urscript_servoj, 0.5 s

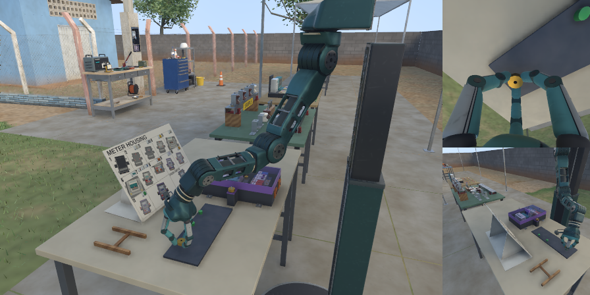R joints -55 30 63 -21 -58 -146, 408 414 48, 0 0 -100, -89 -45 0, 20, tips 0 -20 152, 15 9 151, -15 9 151. Torso joints 795. Base. Camera 7 1110 646, 34 -88 -34, -93 -36 0
servoj([-0.9624, 0.5231, 1.0930, -0.3672, -1.0088, -2.5435])
rq_move(220)
set_thumb([0.000, -0.020, 0.152])
set_index([0.015, 0.009, 0.151])
set_middle([-0.015, 0.009, 0.151])
set_torso([0.795])
set_base([0.000, 0.000, 0.0000])

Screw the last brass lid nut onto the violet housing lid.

servoj([-0.8137, 0.4018, 1.6005, -0.3698, -1.4060, -2.5966])
rq_move(246)
set_thumb([0.000, -0.002, 0.143])
set_index([-0.008, -0.005, 0.136])
set_middle([0.006, -0.003, 0.137])
set_base([0.000, 0.000, 0.0002])
